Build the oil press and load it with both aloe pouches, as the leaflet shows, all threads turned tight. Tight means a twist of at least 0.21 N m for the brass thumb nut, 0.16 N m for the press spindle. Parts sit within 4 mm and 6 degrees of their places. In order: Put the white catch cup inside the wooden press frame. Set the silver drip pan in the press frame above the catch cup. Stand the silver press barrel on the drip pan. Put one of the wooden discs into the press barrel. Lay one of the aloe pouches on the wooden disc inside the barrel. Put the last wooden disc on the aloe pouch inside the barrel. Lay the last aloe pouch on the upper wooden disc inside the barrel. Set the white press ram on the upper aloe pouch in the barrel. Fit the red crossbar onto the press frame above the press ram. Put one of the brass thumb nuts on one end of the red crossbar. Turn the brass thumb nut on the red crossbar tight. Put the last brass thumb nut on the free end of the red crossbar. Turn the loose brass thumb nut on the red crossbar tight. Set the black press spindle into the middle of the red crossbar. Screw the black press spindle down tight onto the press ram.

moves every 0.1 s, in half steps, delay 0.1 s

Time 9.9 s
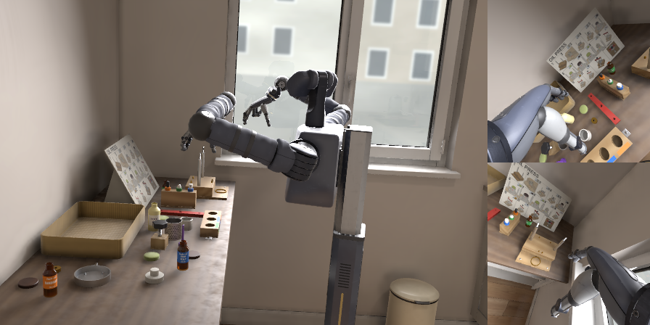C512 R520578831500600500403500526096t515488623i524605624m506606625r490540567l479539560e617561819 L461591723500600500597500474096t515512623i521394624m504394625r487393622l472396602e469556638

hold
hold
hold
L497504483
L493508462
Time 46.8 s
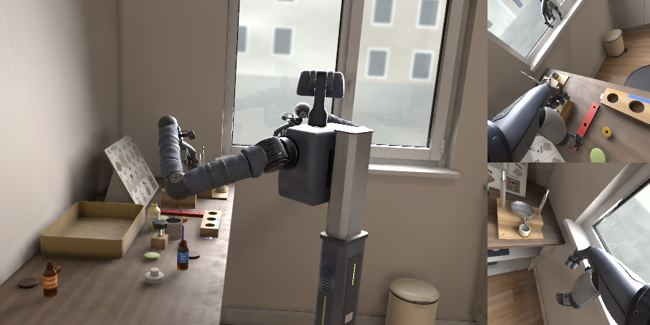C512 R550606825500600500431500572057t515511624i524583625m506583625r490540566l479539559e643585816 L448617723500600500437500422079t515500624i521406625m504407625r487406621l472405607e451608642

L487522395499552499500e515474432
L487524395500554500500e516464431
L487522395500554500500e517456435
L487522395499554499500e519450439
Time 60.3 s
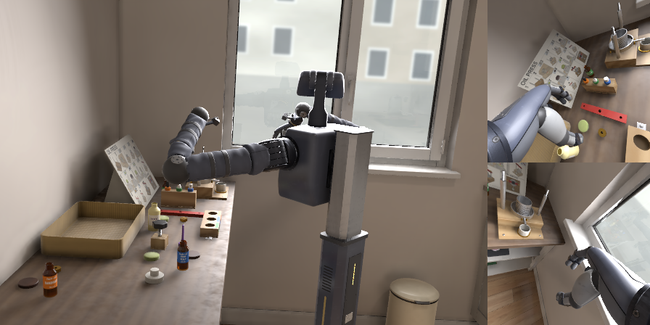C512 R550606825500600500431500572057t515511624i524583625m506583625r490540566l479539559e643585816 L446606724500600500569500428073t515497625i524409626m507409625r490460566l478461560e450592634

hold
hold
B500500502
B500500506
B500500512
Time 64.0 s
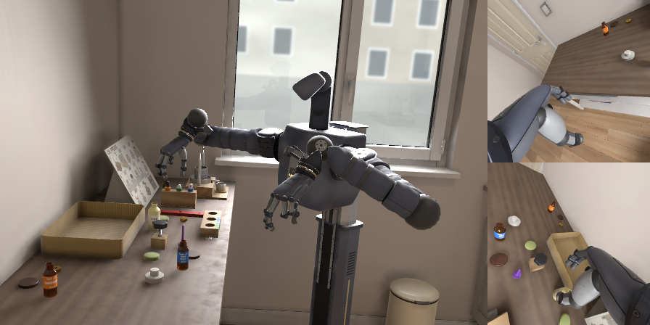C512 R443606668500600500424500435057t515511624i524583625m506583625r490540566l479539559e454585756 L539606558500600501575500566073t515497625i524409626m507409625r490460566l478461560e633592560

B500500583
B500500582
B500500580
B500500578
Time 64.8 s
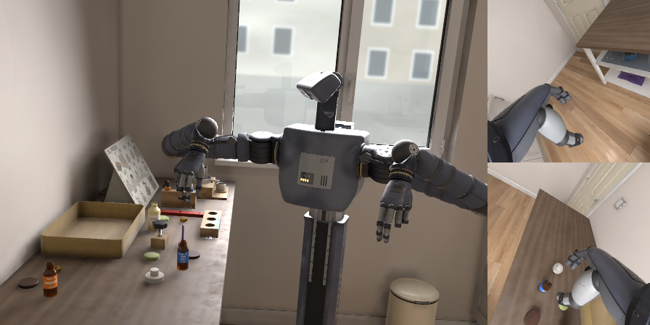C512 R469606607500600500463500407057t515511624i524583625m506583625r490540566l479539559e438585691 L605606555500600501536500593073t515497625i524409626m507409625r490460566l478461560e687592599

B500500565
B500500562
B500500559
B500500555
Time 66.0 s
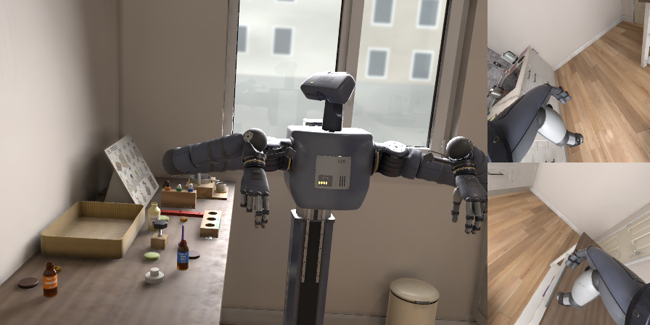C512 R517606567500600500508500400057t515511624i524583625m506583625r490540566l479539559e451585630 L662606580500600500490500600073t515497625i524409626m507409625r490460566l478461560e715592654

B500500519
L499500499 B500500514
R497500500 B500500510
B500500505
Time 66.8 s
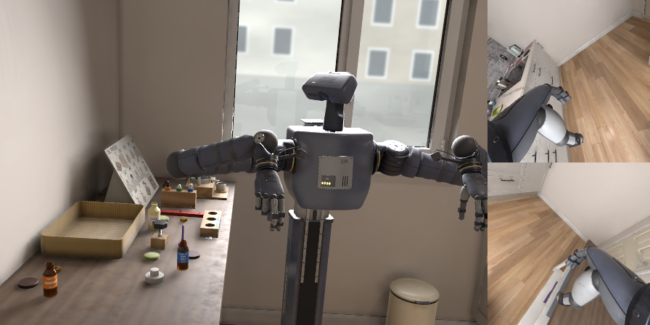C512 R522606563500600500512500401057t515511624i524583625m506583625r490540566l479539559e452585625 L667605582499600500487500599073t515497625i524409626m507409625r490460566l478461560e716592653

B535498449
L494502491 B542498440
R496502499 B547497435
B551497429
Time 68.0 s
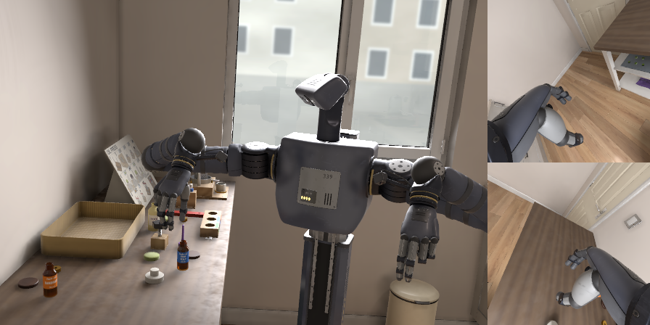C512 R456607556500600500458500409057t515511624i524583625m506583625r490540566l479539559e430585647 L588606496500600501541499591073t515497625i524409626m507409625r490460566l478461560e669592531

R504498501 L507498504 B507499490
R504496501
R506496503
hold
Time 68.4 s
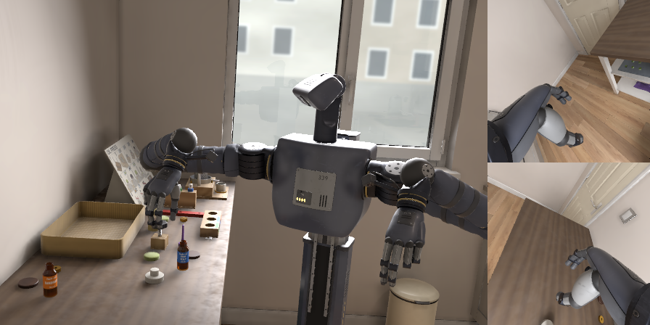C512 R453606557500600500456500410057t515511624i524583625m506583625r490540566l479539559e430585647 L584606493500600501544499590073t515497625i524409626m507409625r490460566l478461560e667592528

hold
hold
L500500500
hold
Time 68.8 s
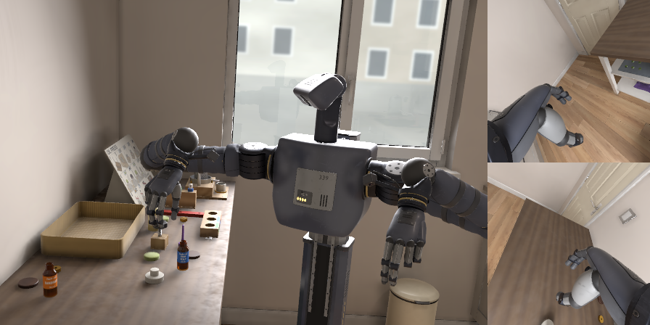C512 R453606557500600500456500410057t515511624i524583625m506583625r490540566l479539559e430585647 L583606493500600501544499590073t515497625i524409626m507409625r490460566l478461560e667592528

hold
hold
R483506497500502500500t500497500i500503500m500503500 B500500500
R466510494500506500500t500495500i500506500m500506500
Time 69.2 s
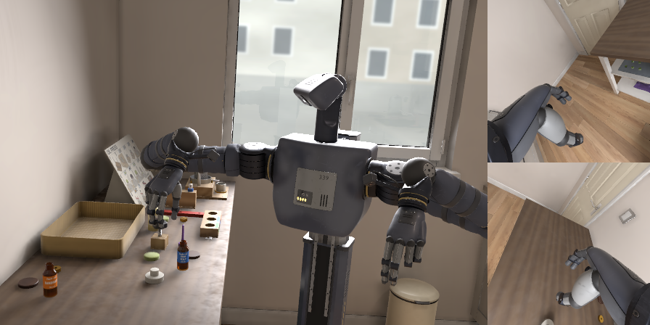C512 R453606557500600500456500410058t515510624i524583625m506583625r490540566l479539559e430586647 L584606493500600501544500590073t515497625i524409626m507409625r490460566l478461560e667592528

R443518491500512500500m500505500
R424524488500516500500
R410528485500516500500
R405528484500518500500
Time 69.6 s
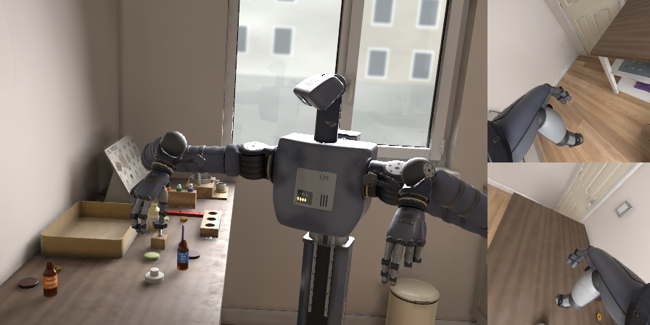C512 R439611554500600501447501415067t514506624i524588625m506588625r490540566l479539559e430587650 L584606493500600501544500590073t515497625i524409626m507409625r490460566l478461560e667592528

R404528485499518501500
R404530488499518501500
R402530492499520501500
R402530498499520501500
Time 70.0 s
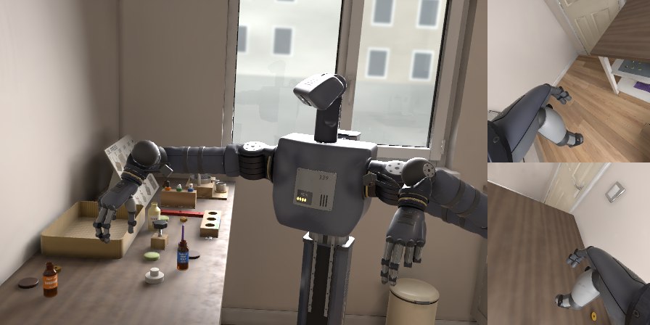C512 R418617551500600500436500423068t514506624i524589625m506588625r490540566l479539559e430589649 L584606493500600501544500590073t515497625i524409626m507409625r490460566l478461560e667592528

R402532506500520500500
R404532513500520500500
R405530521499520501500e500500500
R406530528499520501500e500498503
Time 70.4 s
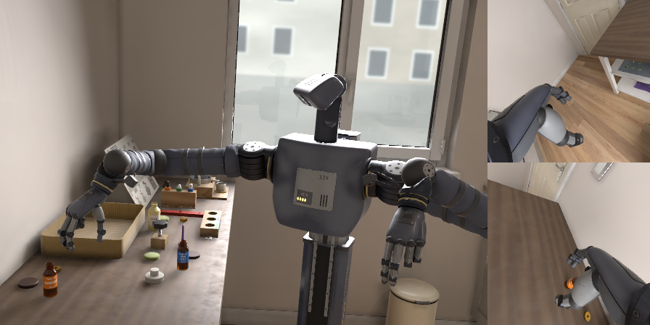C512 R396624553501600500425501433068t514506624i524589625m506588625r490540566l479539559e430590648 L584606493500600501544500590073t515497625i524409626m507409625r490460566l478461560e667592528

R408528535500518503500
R412528539500518503500
R413530543500520500500
R413530546500520500500
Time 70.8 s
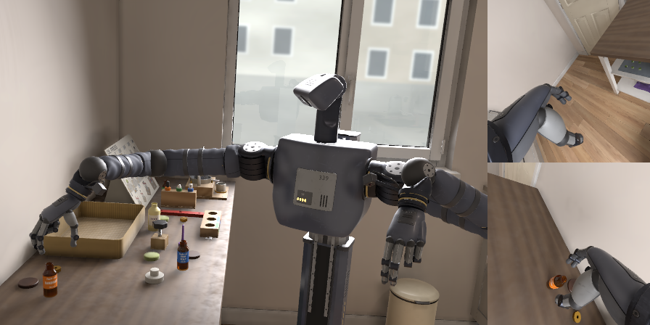C512 R376631561500600500417500445068t514506624i524589625m506588625r490540566l479539559e430591647 L584606493500600501544500590073t515497625i524409626m507409625r490460566l478461560e667592528

R413530546499518501500
R418532545499518501500
R435546536501514501500
R456558524501510501500
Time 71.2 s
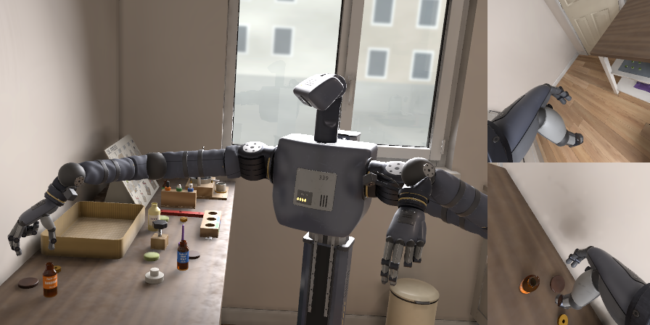C512 R358638571501600500410501457068t514506624i524589625m506588625r490540566l479539559e430594644 L584606493500600500544500590073t515497625i524409626m507409625r490460566l478461560e667592528

R480554511
R494538503
R501520501
hold
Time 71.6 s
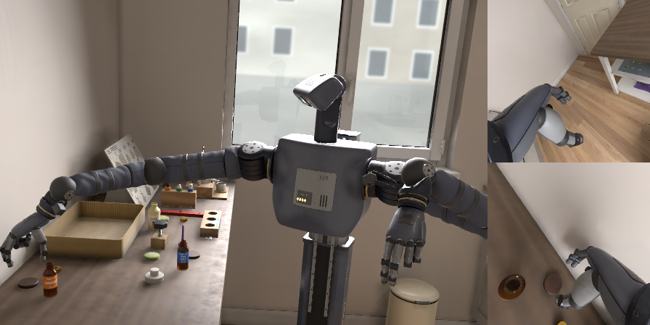C512 R353648573500600500408501460068t514506624i524589625m506588625r490540566l479539559e430596642 L584606493500600501544500590073t515497625i524409626m507409625r490460566l478461560e667592528

hold
hold
hold
Rt501498501i499502501m499495499
Rt500492501i496508501m498478491
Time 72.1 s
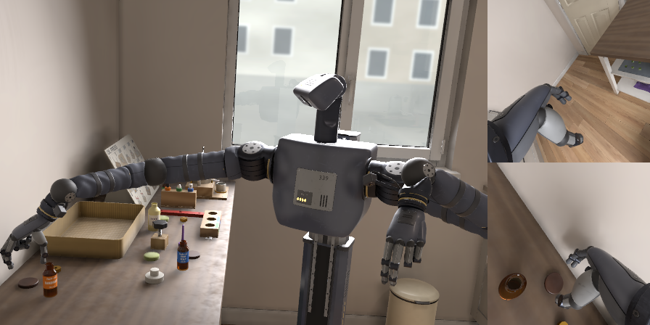C512 R353649573500600500408500460068t515505625i524589625m506587625r490540566l479539559e430596642 L584606493500600501544500590073t515497625i524409626m507409625r490460566l478461560e667592528

Rt501487500i494511500m499460469
Rt500486498i493512498m500466459
Rt500490498i495509498m502481463
hold
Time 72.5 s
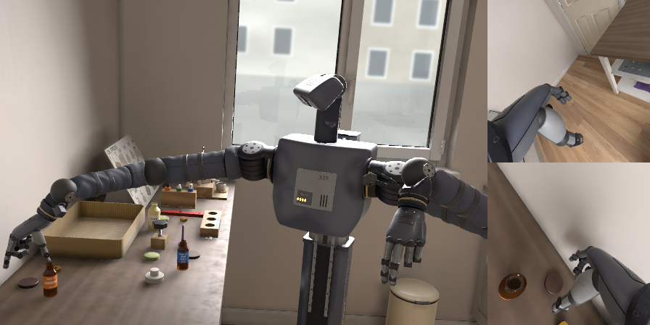C512 R354649573500600500408500460070t515490624i516604624m506545583r490540566l479539559e430596642 L584606493500600501544500590073t515497625i524409626m507409625r490460566l478461560e667592528

Rm501499492
Rm500500497
hold
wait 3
R500512500t500508501i500497501
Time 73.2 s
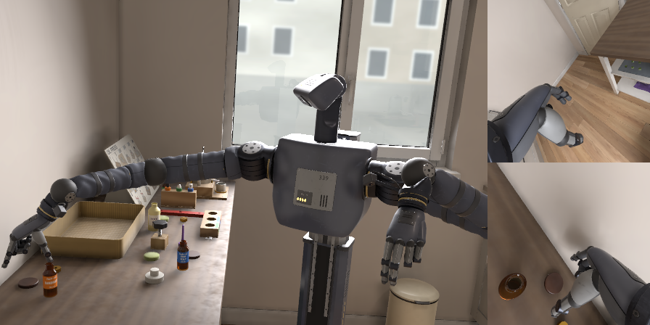C512 R354649573500600500408500460072t515488623i515604624m506544574r490540566l479539559e430596642 L584606493500600501544500590073t515497625i524409626m507409625r490460566l478461560e667592528

R500526500t500516501i500488501
R500536497t500515501i500488501
R500540497t500506500i500489500
R500540500t500503500i500496500e503506494
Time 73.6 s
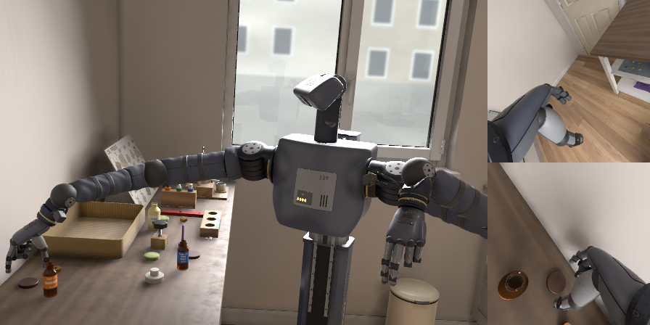C512 R354655573500600500409500460050t515503624i515592626m506544574r490540566l479539559e431599641 L584606493500600501544500590073t515497625i524409626m507409625r490460566l478461560e667592528

R500536500t500505500
R500530500t500510500i500495500m500500498r500500498l500501498
R501526501t500507500i500494500m500499500r500500501l500501500
R500514500t500509500i500489500m500500501r500500501l500500501
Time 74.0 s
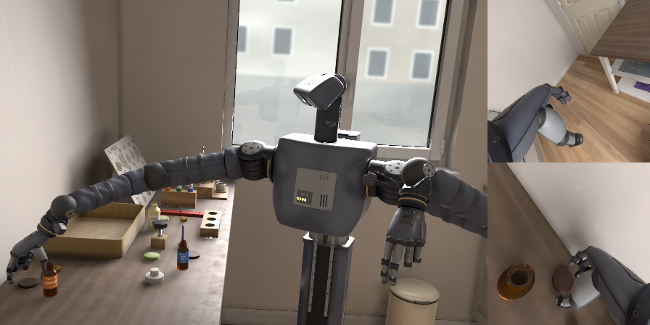C512 R354662573500600500409500460040t515510624i515586626m506544573r490540565l478539558e431601639 L584606493500600501544500590073t515497625i524409626m507409625r490460566l478461560e667592528

Rt500503500i500495500m500500501r500500501
R501504501500500500500t500503500
Rt500502500i500496500
Rt500503500
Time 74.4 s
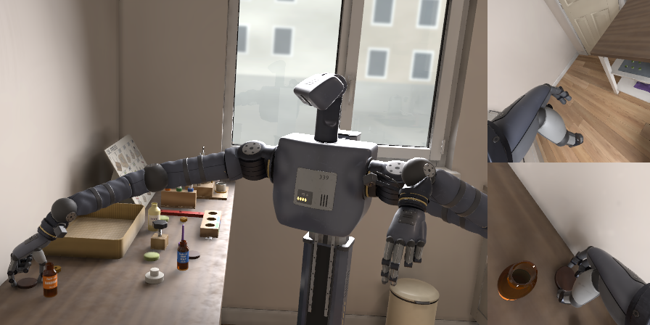C512 R354663573500600499408499460033t515515624i515582626m506544574r490540566l478539560e431601640 L584606493500600501544500590073t515497625i524409626m507409625r490460566l478461560e667592528

Rt500501500i500498500
Rt500505499i501494499m500500498r500500498l501501498
R499504501t500506499i501493499m500500497r500500497
Rt501507499i501492499m500500497r500500497l501500497
Rt500508500m500500497r500500497l500500498
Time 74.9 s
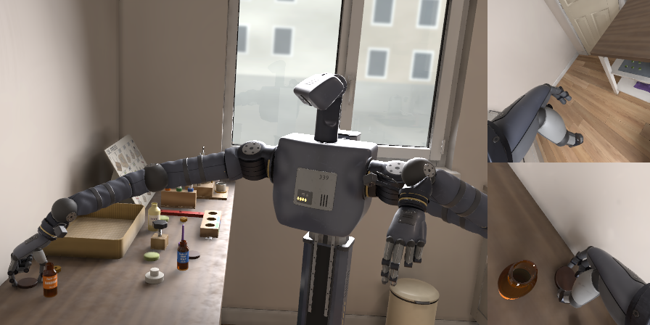C512 R354663573500600500408500460032t515516624i515581625m506544572r490540564l479540558e431601640 L584606493500600501544500590073t515497625i524409626m507409625r490460566l478461560e667592528

Rm500500497r500500497l500500498
Rm500500497r500500497l500500498
hold
Rm500500497r500501497l500501498e503510500
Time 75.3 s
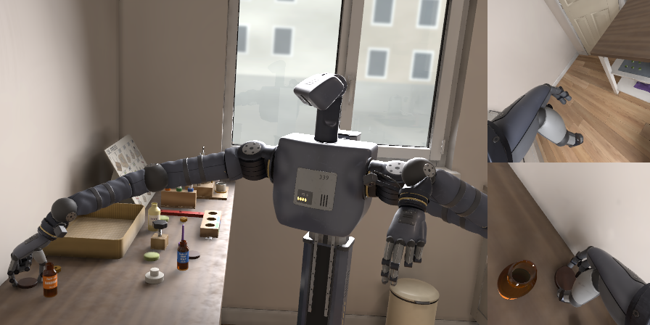C512 R354663573500600500408500460031t515516624i515580625m506544568r490540561l479540555e431601640 L584606493500600501544500590073t515497625i524409626m507409625r490460566l478461560e667592528

Re506522500
R500504500e507526499
Rm500501498r500501499l500501499e507526499
Re509528497
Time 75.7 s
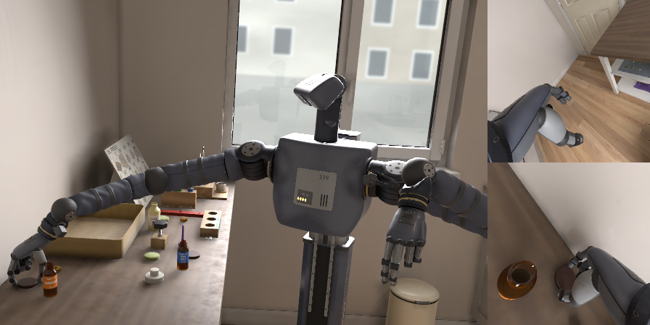C512 R354663573500600500408500460031t515516625i515580625m506544566r490541558l478541553e433605639 L584606493500600501544500590073t515497625i524409626m507409625r490460566l478461560e667592528

Re509530494
Re510528493
Re511528492
Re511530489
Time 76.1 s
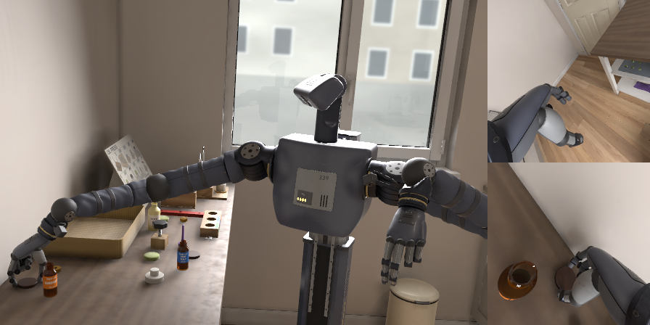C512 R354663573500600500408500460032t514516625i515580625m506545564r490542558l478541552e435611637 L584606493500600501544500590073t515497625i524409626m507409625r490460566l478461560e667592528

Re513530487
Re513530485
Re516530482
Rt502507499e514528480
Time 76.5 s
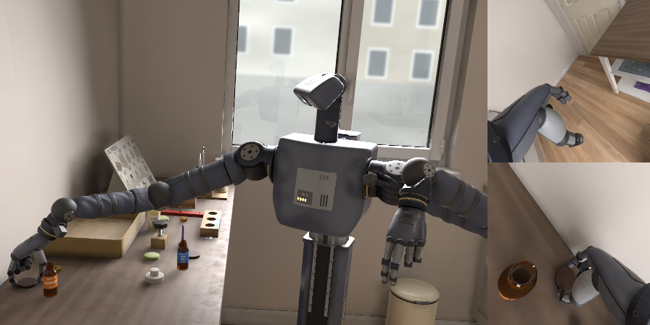C512 R354663573500600499408500460032t514516625i515580625m506545564r490542558l478541552e437618634 L584606493500600501544500590073t515497625i524409626m507409625r490460566l478461560e667592528

hold
hold
hold
R500486500
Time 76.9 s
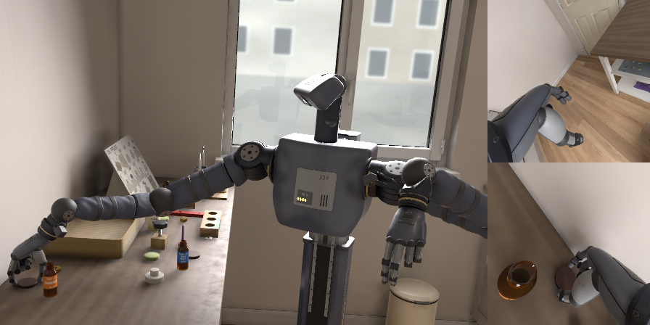C512 R354663573500600500408500460032t515516624i515580625m506545564r490542558l478541552e438619633 L584606493500600501544500590073t515497625i524409626m507409625r490460566l478461560e667592528

R503466503
R515440513500496500500
R535430524500490500500e498500552
R556440540500484500500
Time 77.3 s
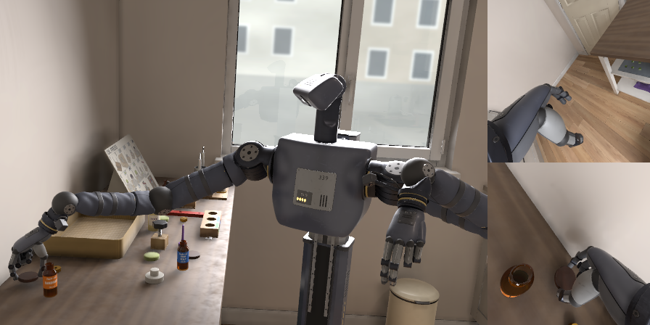C512 R356654575500600500409500458032t516516624i515580625m506545564r490542558l478541552e438618639 L583606493500600501544499590073t515497625i524409626m507409625r490460566l478461560e667592528

R573454551500478500500
R583462553500476500500
R587462552501476499500
R590462543500474497500
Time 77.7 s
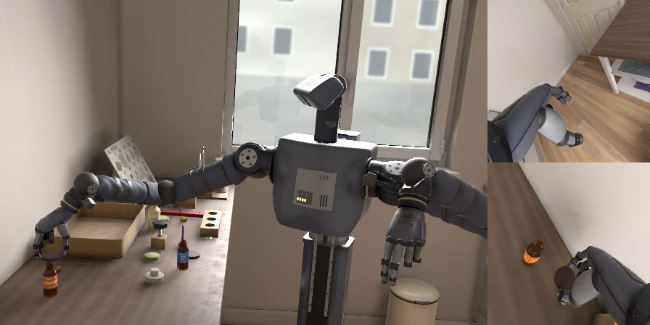C512 R372644585499600500417499444032t516516624i515580625m506545564r490542558l478541552e441618662 L584606493500600501544500590073t515497625i524409626m507409625r490460566l478461560e667592528

R592460533500474497500
R596462520500474497500
R598462508501474499500
R596462495501474499500
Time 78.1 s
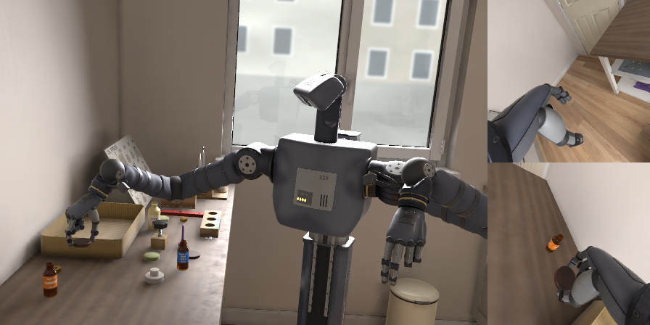C512 R392636591499600499429499429032t516516624i515580625m506545564r490542558l478541552e446620672 L584606493500600501544500590073t515497625i524409626m507409625r490460566l478461560e667592528

R595462482501474499500
R595462471500474497500
R592464465500476497500
R584468465500478497500t499508499i500493500
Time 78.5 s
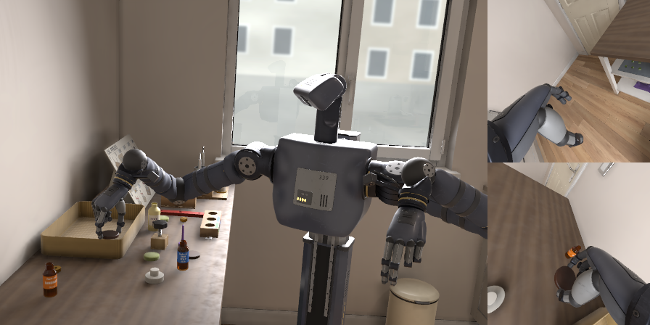C512 R413627587499600500444499417032t516516624i515580625m506545564r490542558l478541552e446620672 L584606493500600501544500590073t515497625i524409626m507409625r490460566l478461560e667592528

R574470469500480500500
R555478476500486500500
R535486485500492497500
R517492492500496497500
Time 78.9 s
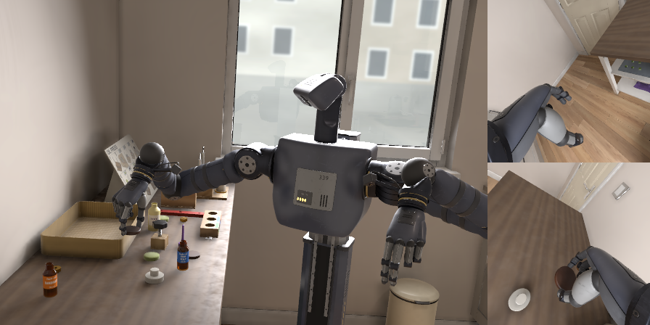C512 R427622581499600500455500411032t515516624i515581625m506545564r490542558l478541552e443615670 L584606493500600501544500590073t515497625i524409626m507409625r490460566l478461560e667592528

R506498497499498499500
hold
hold
R499496501 L500496500
